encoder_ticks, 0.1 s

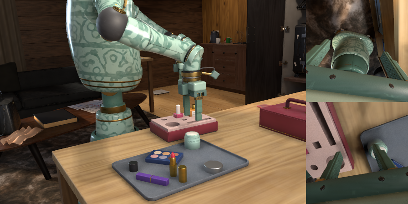R joints 13 73 -37 113 85 -84 37, 327 -404 99, 1 0 -100, 38 -92 1, 65. L joints 58 18 -86 105 90 -112 121, 347 23 114, 0 0 -100, 0 -100 0, 110. Torso joints 371. Base. Camera 184 -1395 394, 1 97 -24, 100 -2 -5
2191,2883,1623,3339,3017,1096,2467,65,2708,2249,1072,3238,3072,779,3429,110,371,0,0,2048

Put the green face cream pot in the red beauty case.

2143,2932,1634,3283,3022,1199,2365,65,2708,2249,1072,3238,3072,779,3429,110,371,0,0,2048
